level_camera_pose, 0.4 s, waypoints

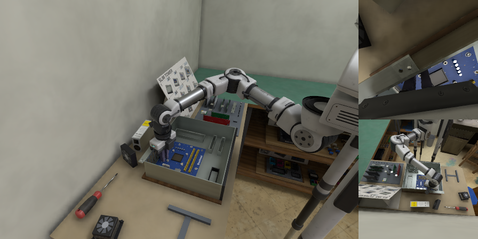R -65 607 599, 1 100 1, 63 -1 78, 12. Base. Camera 623, 0 56 83, 100 0 0
R484652400501600501563499578012 B500500500

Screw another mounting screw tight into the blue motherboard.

R483652403501600500563500578012 B500500501
